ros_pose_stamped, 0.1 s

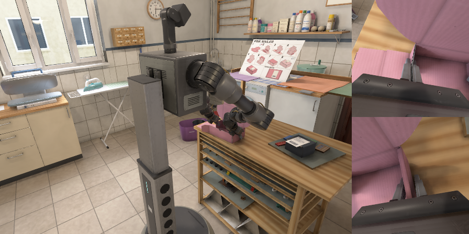R 533 -72 875, 57 2 -82, 1 -100 -1, 22. L 543 141 893, 63 -1 -77, -2 -100 0, 2. Base. Camera -544 -895 1609, 51 76 -40, 82 -57 -6
right_pose: {position: {x: 0.5329, y: -0.0720, z: 0.8752}, orientation: {x: -0.954, y: -0.004, z: -0.300, w: 0.007}}
right_gripper: {position: 0.0225}
left_pose: {position: {x: 0.5430, y: 0.1413, z: 0.8929}, orientation: {x: 0.942, y: -0.007, z: 0.336, w: 0.003}}
left_gripper: {position: 0.0021}
base: {forward: 0.0000, left: 0.0000, turn_left: 0.000}

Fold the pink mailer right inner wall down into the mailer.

right_pose: {position: {x: 0.5356, y: -0.0735, z: 0.8587}, orientation: {x: -0.953, y: 0.005, z: -0.302, w: -0.001}}
right_gripper: {position: 0.0252}
left_pose: {position: {x: 0.5429, y: 0.1399, z: 0.8883}, orientation: {x: 0.946, y: -0.012, z: 0.324, w: 0.004}}
left_gripper: {position: 0.0001}
